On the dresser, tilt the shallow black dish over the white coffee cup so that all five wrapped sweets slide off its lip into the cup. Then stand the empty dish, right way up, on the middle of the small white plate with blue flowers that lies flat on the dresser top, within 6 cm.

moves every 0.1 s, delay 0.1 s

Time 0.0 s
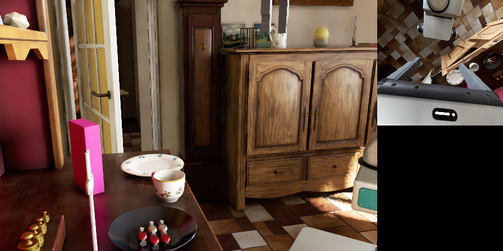C514 R561493497500600500446500416128e638452465

hold
R499500500
R496502498500499501500
R489506495500498502500
R480511491499497503500
R470516486498495505500
R461522479497494507500
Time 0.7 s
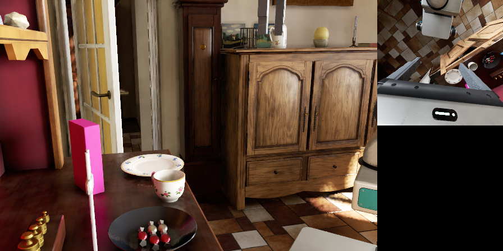C514 R557495495497600500448499415128e637452465

R454526472497493509500
R447530464496492511500
R442534455494492512500
R438537445493491513500
R438540435491492514500
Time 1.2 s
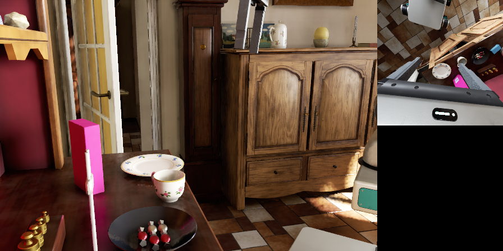C514 R537507482485599493458487410128e633452467

R438542425489492515500
R441543417488493516500
R446542409486495516500
R453542403485497515500
R462540399483499515500
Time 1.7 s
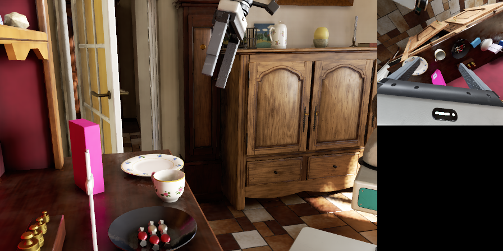C514 R513524450468592476472466410128e625453468

R471540398482500514500e480504501
R481538399482502513500e480504501
R490536403482504511500e479505501
R499535409482506509500e479505498
R508534416483508508500e478506497
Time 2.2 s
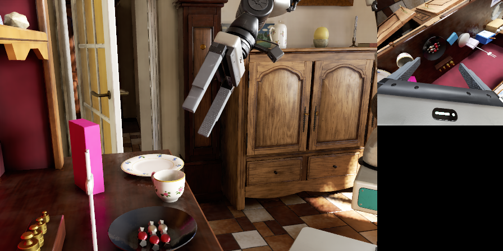C514 R504540409453576456478441422128e616454468

R516533426485510507500e479506496
R523531436487511506500
R528529447489512505500
R525525459489515504500
R515518473487520501500e475510496
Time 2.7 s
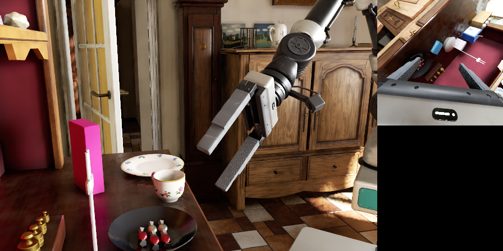C514 R511553381440562450474426438128e607457466

R501513489485527499500e471512497
R492511503485531497500e469514498
R491514514486533495500e470515496
R495517520489533494500e472515495
R500520525492531494500e475514495
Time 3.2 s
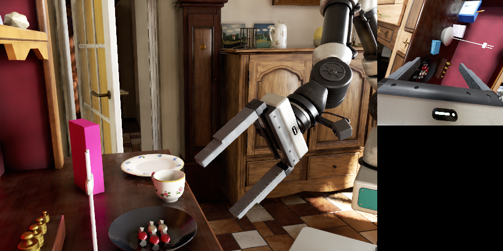C514 R512559378425556465453417469128e596462464

R505521527496528494500e477514494
R509521526498525494500e480513494
R512519526499522494500e482512495
R513517523500519494500e485510495
R513514520501516495500e488509495
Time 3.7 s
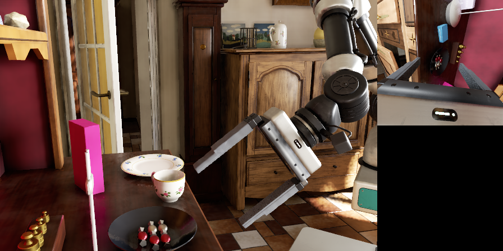C514 R514567389421561490439421495128e587467462

R511511515502512496500e491507495
R508508511502508497500e493506497
R505505507501505498500
hold
R501501501500501500500
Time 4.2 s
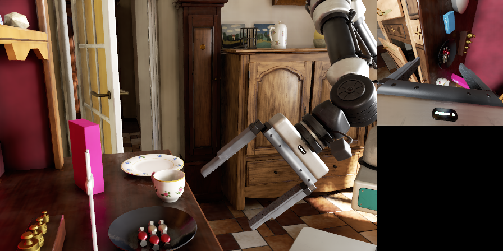C514 R518571395424565503435424502128e583470461

hold
hold
hold
R497501498500502500460
R495502495500505500460
R490505490500511500460
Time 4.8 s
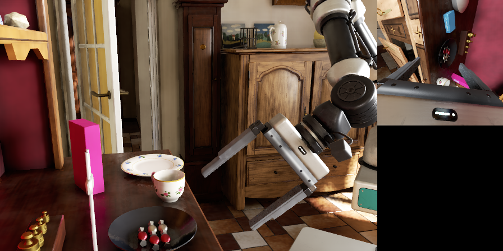C514 R518571395424565503435424503128e583470460

R486507487500515500460
R483509483500519500460
R481511482500521500460
R481512480500522500474
R481512480500522500500
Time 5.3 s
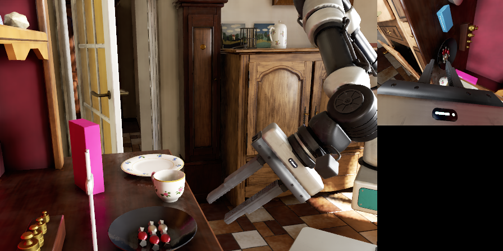C514 R512574388427565521438424518022e573482445

R482513483500520500500
R482514488500517501500
R481517496501512501500
R481518503500507501500
R481519508
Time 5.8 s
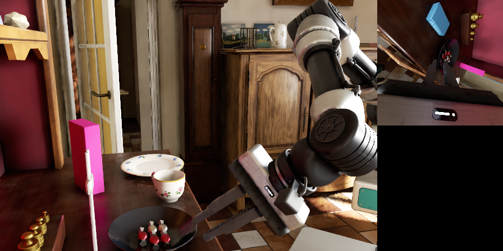C514 R505579383434565538444424533022e568494433

R482518509500501500500
R485515508
R489512506
hold
hold
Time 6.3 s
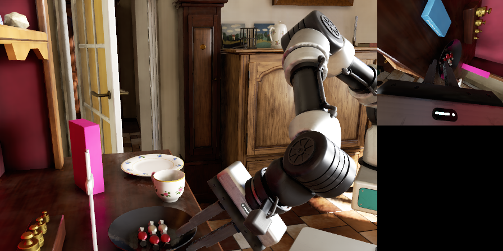C514 R498586386435565541445424534022e565500432

R499501501
R500501500500500500478
hold
R500500500
hold
hold
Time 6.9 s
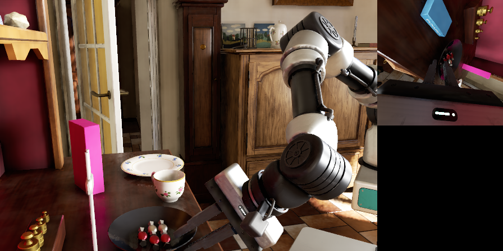C514 R497587386435565540445424534021e565500433

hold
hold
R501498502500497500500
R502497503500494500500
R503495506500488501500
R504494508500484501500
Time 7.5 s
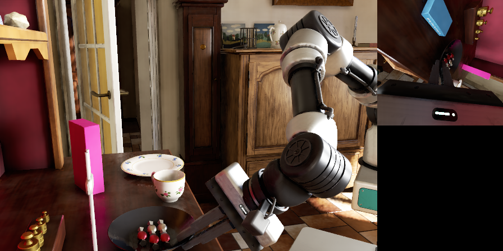C514 R498587387435565538444424533007e565499434

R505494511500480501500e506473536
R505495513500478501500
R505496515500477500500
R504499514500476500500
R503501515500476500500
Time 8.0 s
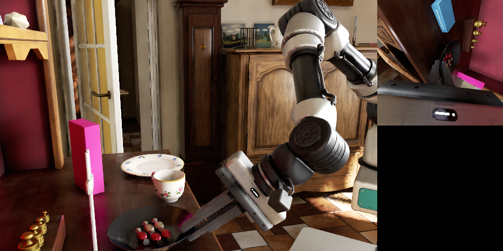C514 R499585392425565516437424514009e568486451

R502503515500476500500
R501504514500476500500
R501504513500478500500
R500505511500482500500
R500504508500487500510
